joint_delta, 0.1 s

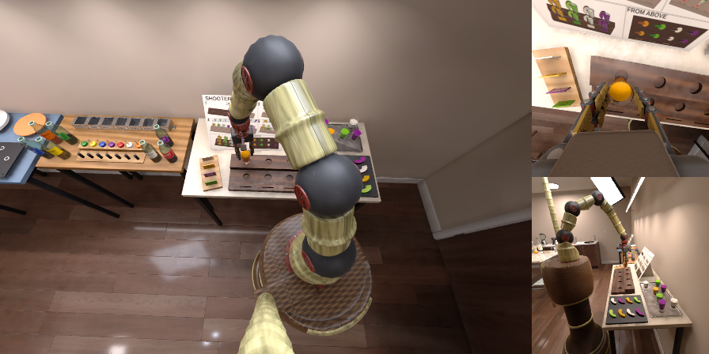R joints -6 26 32 92 0 30 17, 586 56 149, 0 0 -100, -21 -98 0, 49. Torso joints 410. Camera 38 169 1020, 40 -16 -90, -37 -93 0

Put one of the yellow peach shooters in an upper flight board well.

R502504498495500502498494
